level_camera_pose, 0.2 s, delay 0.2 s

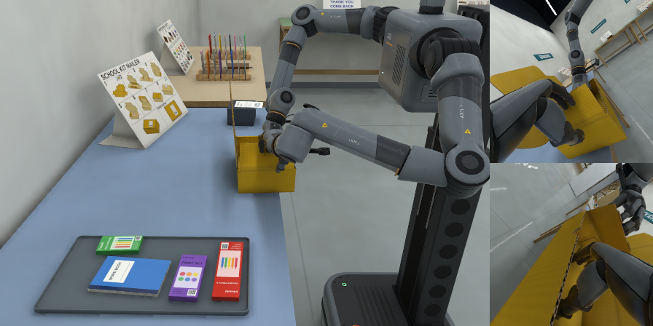R 63 600 1213, -38 92 -4, -2 -5 -100, 94, tips 18 -8 123, 28 98 126, 6 107 125, -18 107 121. L 87 503 1051, -11 88 46, 20 48 -86, 51, tips 17 -13 123, 26 -78 124, 6 -82 124, -16 -81 121. Base. Camera 1470, 0 44 90, 100 0 0
R516650553462592496498495400094t500500500i500500500m500500500r500500500 L522626513489588546520548414051t500500500i500500500m500500500r500500500 B500500500

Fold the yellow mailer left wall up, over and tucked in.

R516652554463593497497495400094t505500500i500500499 L516630518484593533509534407054i500494500
